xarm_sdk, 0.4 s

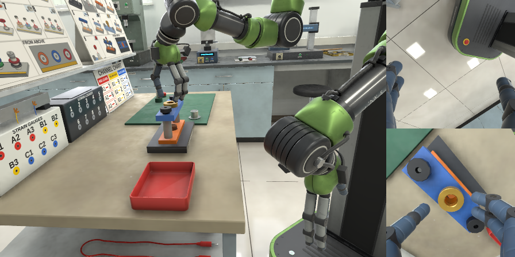R 540 -319 942, 0 0 -100, -23 97 0, 58, tips 0 -38 146, 12 37 147, -12 37 147. L 418 116 740, -30 7 -95, -94 -19 28, 126, tips 0 75 145, 12 -74 147, -12 -74 147. Base. Camera 884 341 1114, -50 -79 -36, -83 55 -5
right.set_servo_cartesian([539.9, -318.6, 942.2, -179.8, 0.2, -166.9])
right.set_gripper_position(390)
right.move_thumb(0.0, -38.1, 145.7)
right.move_index(11.5, 36.7, 146.7)
right.move_middle(-11.5, 36.9, 146.8)
left.set_servo_cartesian([418.0, 115.5, 740.5, 163.6, 7.1, -80.6])
left.set_gripper_position(850)
left.move_thumb(0.0, 75.2, 145.4)
left.move_index(11.5, -74.1, 146.5)
left.move_middle(-11.5, -74.1, 146.5)
base.move(0.0, 0.0, 0.0)

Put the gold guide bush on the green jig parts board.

right.set_servo_cartesian([539.7, -320.7, 924.1, -179.8, 0.2, -166.9])
right.move_thumb(0.0, -37.5, 145.9)
right.move_index(11.5, 37.4, 146.5)
right.move_middle(-11.5, 36.7, 146.9)
left.set_servo_cartesian([418.1, 115.6, 740.4, 163.6, 7.1, -80.6])
base.move(0.0, 0.1, 0.0)
